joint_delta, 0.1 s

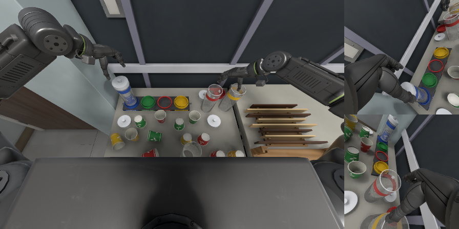R joints 64 68 -73 96 102 -52 -38, 516 -289 188, 1 0 -100, 55 84 1, 81, tips 13 -13 102, 17 91 103, 3 92 104, -11 92 101, -23 90 85. L joints 66 67 -53 124 75 -73 25, 476 220 324, 1 0 -100, -88 48 -1, 72, tips 13 4 104, 18 -78 107, 3 -83 105, -10 -84 102, -24 -84 88. Torso joints 808. Base. Head 0 63. Camera 116 0 646, 45 0 -89, 0 -100 0

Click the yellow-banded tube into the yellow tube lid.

R506520496404597455348500t500500500i500500500m500500500r500501500l500500500 L501499500499501498500501t500500501i499496498m500500500r500500500l500500500 T499 B500500500 E500499
